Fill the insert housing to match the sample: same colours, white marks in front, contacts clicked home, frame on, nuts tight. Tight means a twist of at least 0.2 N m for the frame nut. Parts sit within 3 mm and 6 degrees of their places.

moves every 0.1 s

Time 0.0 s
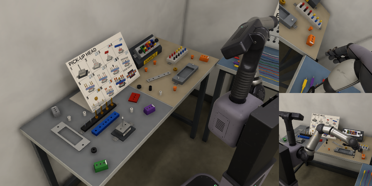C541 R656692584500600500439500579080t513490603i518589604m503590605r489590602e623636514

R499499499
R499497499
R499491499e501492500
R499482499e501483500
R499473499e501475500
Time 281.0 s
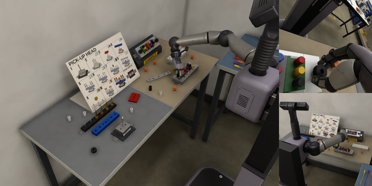C541 R561734563500600501515501401021t513521604i520554605m506555605r492536547e618668559

R499499498499536500500t500497500i499503500m500503500
R500499499499499500500t500496500i499504500m500504500
R500499499500464500500t500495500i499508500m500505500r500499504
R500499499500440500500t500497500i500506500m500504500
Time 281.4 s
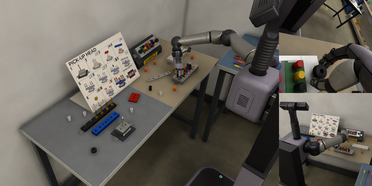C541 R561733563499600500516500401031t513516604i519560605m506560605r492535549e621668560

R500499499500429499500t500499500r500500505
R501499499500425499500r500499505
R501498499500424499500
R501498499500424499500r500499503
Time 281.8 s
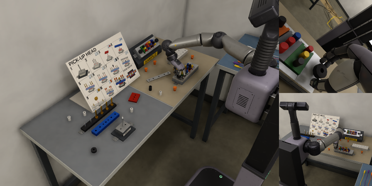C541 R561734563499600500583501444033t513516604i520562605m506562605r492534554e608668554

R500498499500424499500
R500498500501424499500m500501500
R500498500501424499500
R500499500501424499500
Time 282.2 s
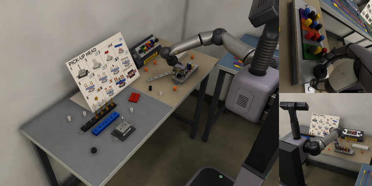C541 R561734564500600500599500514034t513516604i520562605m506562605r492534555e606662552

R500499499500425499500
R500499499500425499500
R500499498500425500500
R500499498500425500500
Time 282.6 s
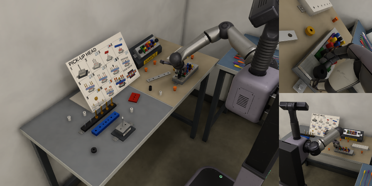C541 R561733564500600500548500588032t513516604i520562605m505560604r492534555e613654555

R500499499500424500500
R500500499500424499500m500503501e551489513
R500499498500424500500
R499499497500425500500
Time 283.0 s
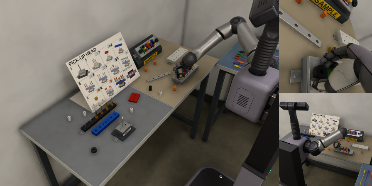C541 R561734564500600500476500597034t513516604i520562605m505563605r492534555e628649559

R500499497500425500500t500504500i500496500m500496500
R500499497500426500500t500505500i500495500m500495500e543494501
R500500497499428500500i500495500m500495500
R499498499499442501500t500504500i500495500m500495500
